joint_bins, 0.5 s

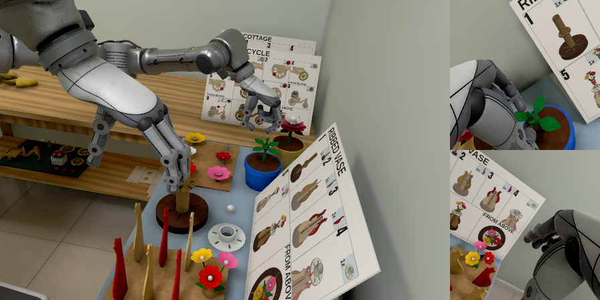R joints 100 40 -65 91 -109 90 -109, 627 17 329, 0 0 -100, 100 0 0, 104, tips 9 -10 133, 25 112 135, 7 113 135, -11 113 131. L joints 45 62 -26 87 60 -70 27, 750 477 173, 2 -8 -100, -100 -5 -2, 14, tips 16 -29 122, 17 -72 124, 7 -47 80, -11 -43 71. Torso joints 654. Camera 809 -322 594, -15 84 -53, 97 24 9

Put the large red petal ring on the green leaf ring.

128 128 128 128 128 128 128 255 128 128 128 128 128 128 128 128 128 128 128 128 58 154 154 207 119 142 161 35 128 128 128 128 128 128 128 128 128 128 128 128 128
